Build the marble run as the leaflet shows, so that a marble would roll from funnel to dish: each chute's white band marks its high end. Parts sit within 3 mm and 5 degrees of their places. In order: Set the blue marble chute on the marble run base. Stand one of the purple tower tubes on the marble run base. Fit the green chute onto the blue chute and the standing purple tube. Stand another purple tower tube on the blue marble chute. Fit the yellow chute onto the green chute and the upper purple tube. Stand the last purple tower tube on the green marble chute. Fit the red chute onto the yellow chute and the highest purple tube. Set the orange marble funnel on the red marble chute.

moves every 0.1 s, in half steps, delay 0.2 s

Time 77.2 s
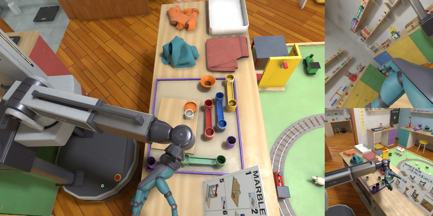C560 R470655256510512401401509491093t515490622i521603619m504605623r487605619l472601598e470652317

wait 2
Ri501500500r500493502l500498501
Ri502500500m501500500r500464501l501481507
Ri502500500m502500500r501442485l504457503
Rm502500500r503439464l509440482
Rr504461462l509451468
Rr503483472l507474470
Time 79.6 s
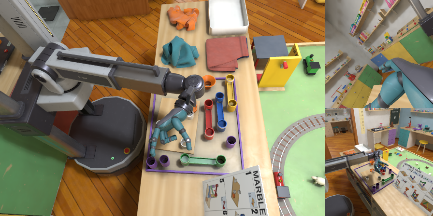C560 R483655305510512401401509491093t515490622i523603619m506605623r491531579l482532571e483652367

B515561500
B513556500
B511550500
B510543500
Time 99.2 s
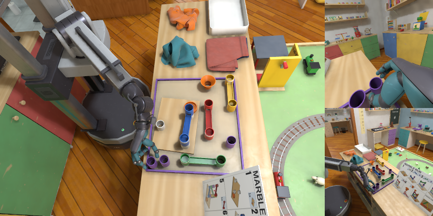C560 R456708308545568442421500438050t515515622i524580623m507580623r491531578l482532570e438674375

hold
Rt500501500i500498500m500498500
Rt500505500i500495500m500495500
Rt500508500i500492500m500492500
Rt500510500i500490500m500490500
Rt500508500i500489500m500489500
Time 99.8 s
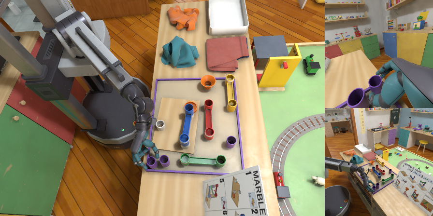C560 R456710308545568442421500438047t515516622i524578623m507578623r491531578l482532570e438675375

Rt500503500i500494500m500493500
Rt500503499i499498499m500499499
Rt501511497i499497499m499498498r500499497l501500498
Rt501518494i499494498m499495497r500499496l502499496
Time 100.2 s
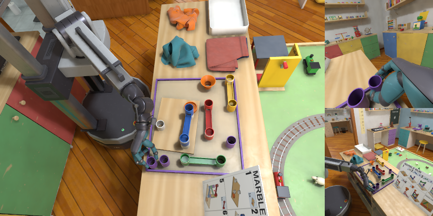C560 R456709308545568442421500438033t515521623i524569624m507569624r491531578l482532570e438675375

Rt501517495i499492499r500499496
Rt501517496i499490499m500491498r500499496l502499496
Rt501516496i499489498r500499496l501499496
Rr500499496l501499496
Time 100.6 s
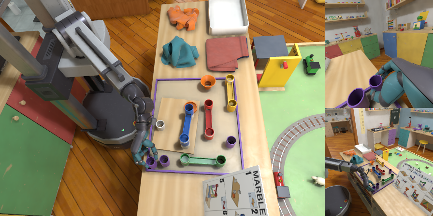C560 R456710308545568442421500438032t515523621i524570623m506570622r492530575l483531566e438675375

Rr500499496l501499496
Ri499491498r500499496l501500497
R503498500
R503490500r500499496l500501498
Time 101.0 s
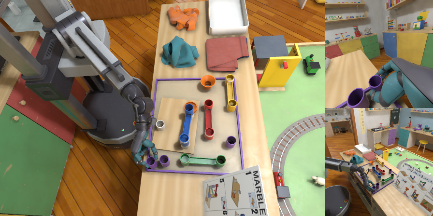C560 R456709308545568442421500438031t515522622i524569623m506569623r492529571l484530561e438675375

R502480501
R500462500
R500450500r500500497l500500499
R502456501
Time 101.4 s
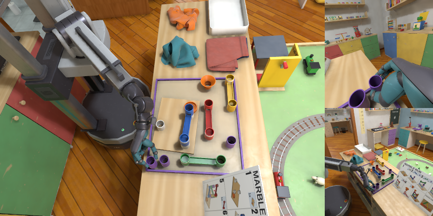C560 R456707308545568442421500438031t515522622i524569623m506569623r492528567l483531558e438672375

R503470500
R503486500
hold
hold
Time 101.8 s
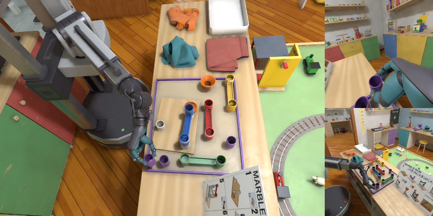C560 R456699308545568442421500438031t515522622i524569623m506569623r492528565l483531557e438666375

hold
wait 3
R503490505
R506478515500504500500
R512472540500510500500
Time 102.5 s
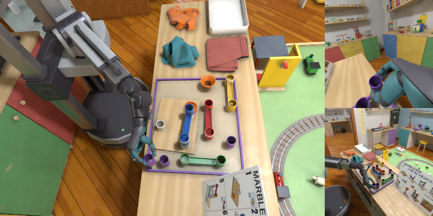C560 R456698308545568442421500438031t515522622i524569623m506569623r492528565l483531557e438666375

R517470565502516501500
R524476588502520501500
R528484602503524500500
R529496608504526501500
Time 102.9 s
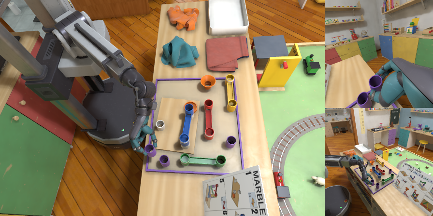C560 R458692320539569438415500447031t515522622i524569623m506569623r492528565l483531557e444660386

R529504608504526501500
R527512598504522501500
R521520583502518501500
R515524555502514501500
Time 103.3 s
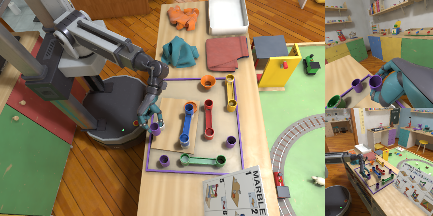C560 R463691340529570434408501461031t515522622i524569623m506569623r492528565l483531557e452659399

R509522527
R505514509
Rt503517495r500501498
hold
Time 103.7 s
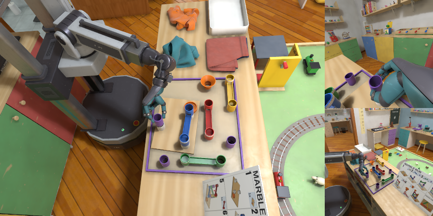C560 R465696350523570433405501469031t515522622i524569623m506569623r492528565l483531557e458663408

hold
hold
hold
hold
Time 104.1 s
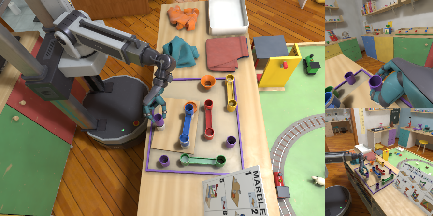C560 R465696350523570433405501468031t516522622i524569623m506569623r492528565l483531557e458663408

R502502501
R502506501502502501500
R501508498t500517495r499500498
R501510498
R502510501
R502510501
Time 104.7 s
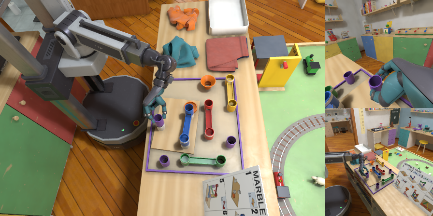C560 R465697350522571433405501469031t516522622i524569623m506569623r492528564l483531557e459663408

R503510500
R501510498
hold
R502504501
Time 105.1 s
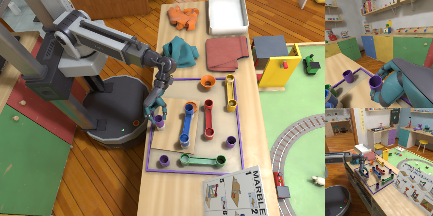C560 R465700350522571433405501469031t515522622i524569623m506569623r492528564l483531556e459666408

R502502501
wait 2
Rt501509498i499496499m500496498r500500499
Rt500501500i500501500m500501500r500500499
Rt500499500r499500500
Rr499500500
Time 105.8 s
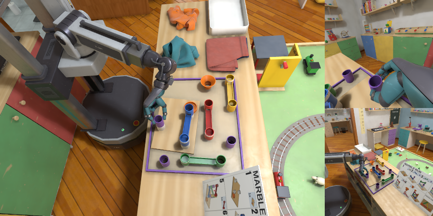C560 R465700350522571433405501469032t516522622i524569623m507569623r492528564l483531556e459666408

Rt500499500i500501500m500501500r500500499
Rr500500499
Rt500495500i500505500m500506500r501500500l500500501
Rt499493500i500508500m500510500r500501506l500500502
Rt499495500m500508500l500500508
Rt500498500i499505500r499502510l500500508
Rr499502508l500501509
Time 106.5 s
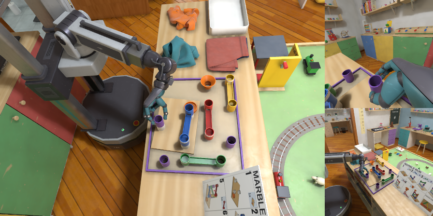C560 R465700350522571433405501469044t516516622i524575623m507576623r492528566l483531557e459666408

Rt500501500r500501503l500501504
Rr500501503l500501503
Rl500501502
Rl500501502
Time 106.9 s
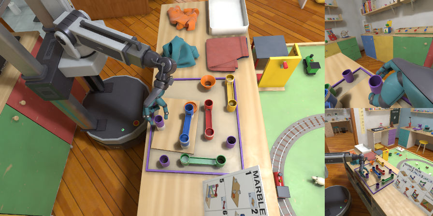C560 R465700350522571433405501469050t515515622i523580623m507580623r491531577l482531567e459666408

Rl500501503
hold
R503494500
R503484500
R501472498
R504462495500498500500
R517460485502492501500
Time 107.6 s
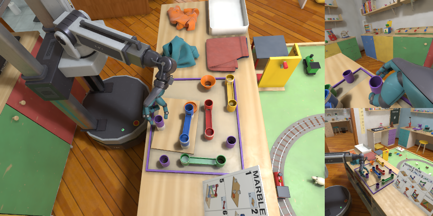C560 R465699350522571433405501469050t515515622i523580623m507580623r491531578l482532570e459665408

R539464470502482501500
R557476454503474502500
R572484442503468502500
R577492436503464502500
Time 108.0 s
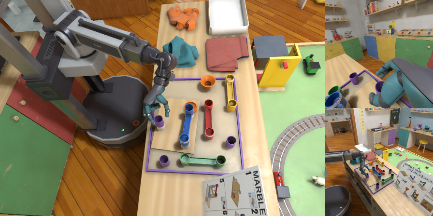C560 R469691347526572436407501463050t515515622i523580623m507580623r491531579l482532570e460658406

R580496436503462502500
R580500436502462501500
R580504436502462501500
R580508436503462502500
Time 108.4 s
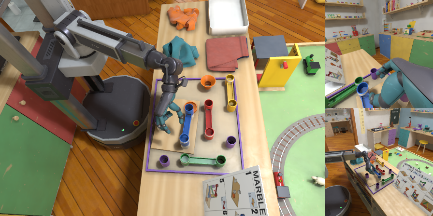C560 R485688335539575446419500442050t515515622i523580623m507580623r491531579l482532570e467655395

R580512436503462502500
R580516436502462501500
R578522434502464501500
R573530441500466503500
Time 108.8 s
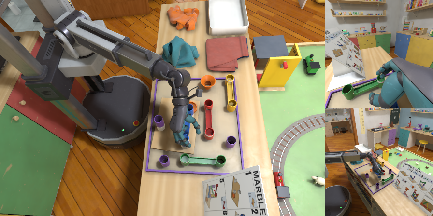C560 R504690320551577462440500420050t515515622i523580623m507580623r491531579l482532570e475656377

R563538450500470503500
R545536467502480501500
R524532483500490500500
R508522493500494500500
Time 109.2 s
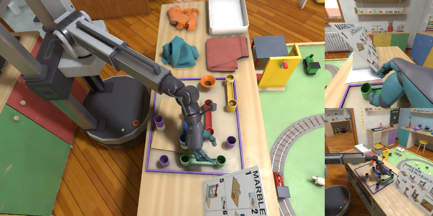C560 R517696309556579474458500409050t515515622i523580623m507580623r491531579l482532570e480659366

hold
hold
R502500501
hold
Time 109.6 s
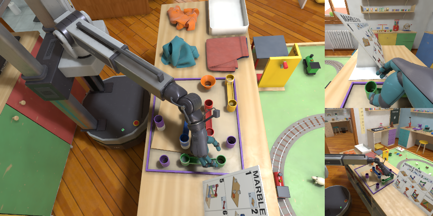C560 R520700307557579477463500407050t515515622i523580623m507580623r491531579l482532570e481663362

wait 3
R510508497
R518516494
R523526493
R521534493
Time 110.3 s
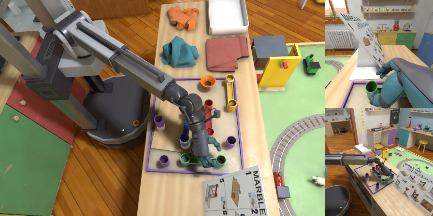C560 R522702306557579477463500407050t515515622i523580623m507580623r491531579l482532570e483665362

R512536497
R506528499
R502514501
hold
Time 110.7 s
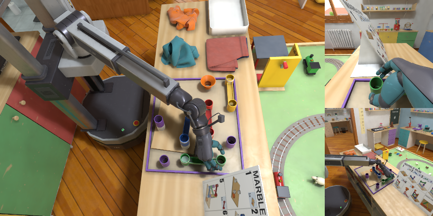C560 R525708305557579477463500407050t515515622i523580623m507580623r491531579l482532570e486669361

hold
R500500500t500503500i500496500m500496500
Rt500506500i500493500m500493500
Rt500509500i500490500m500490500
Rt500509500i500489500m500489500
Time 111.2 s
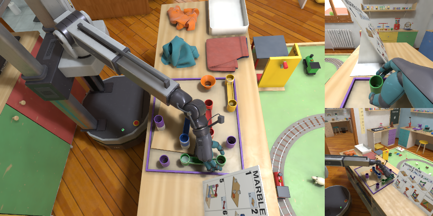C560 R525709305557579477463500407044t515518622i523577623m507577623r491531579l482532570e486671361

Rt500507500i500489500m500489500
Rt500501499i500499500m500499499
Rt501510497i499497499m499497498r500499497l500500499
Rt502519494i499494498m499495497r500499496l501499496
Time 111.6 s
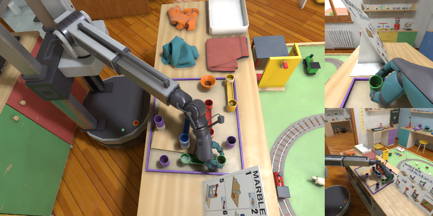C560 R525709305557579477463500407033t515520623i524569624m507568624r491531579l482532570e486671361

Rt502520494i499491498m499492497
Rt502521494i499489498m500489497r500499496l502499496
R502500501i499488498r500499496l501500496
Rr500499496l501500496
Rr500499496l501499496
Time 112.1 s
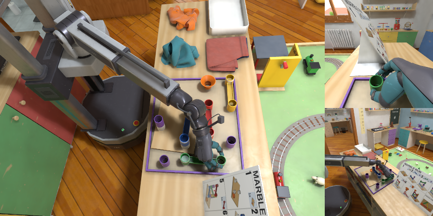C560 R525709305557579477463500407031t515523622i524569623m506569623r492530574l483531565e486671361

R500494500r500499496l501500496
R500486500t501518495i498491498m500491497r500499496
R502470501t501515497i499492499m500493498r500499496l500500498
R502454501r500500496l500500498
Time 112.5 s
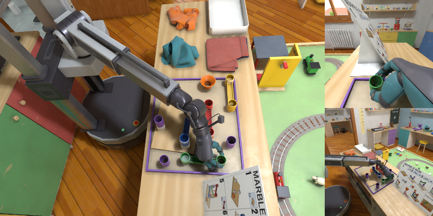C560 R525709305557579477463500407031t515523622i524569623m506568623r492529570l484531560e486671361

R502452501t501515496r500500496
R502462501
R502478501
R500490500
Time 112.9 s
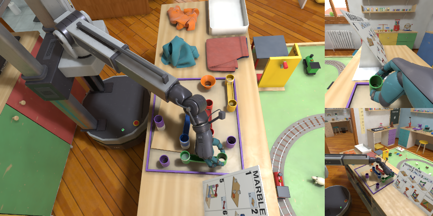C560 R525700306557579477463500407031t515522622i524569623m507569623r492528566l484531557e486664361

Rr500501497
hold
hold
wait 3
R502488501500502500500
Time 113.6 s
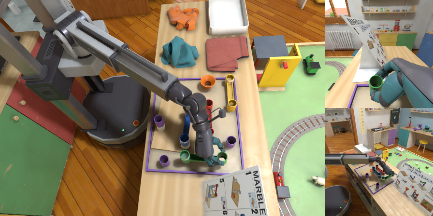C560 R525698305557579477463500407031t515522622i524569623m507569623r492529564l483531556e486661361

R500472503
R491446508500506500500
R480428515500510500500
R462424528500520503500
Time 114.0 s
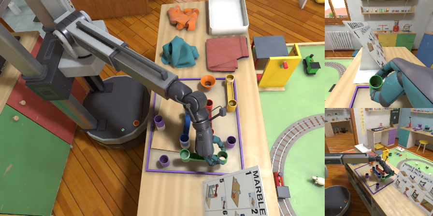C560 R525694306557579476462500408031t515522622i524569623m507569623r492529564l483531556e486659361

R445432540502530504500t502518495i498491498m499492497
R434452550503536505500t503520495i498490498m499491497
R432472550503538505500t503522493i498489497m499490496
R430490549503540505500m500490497
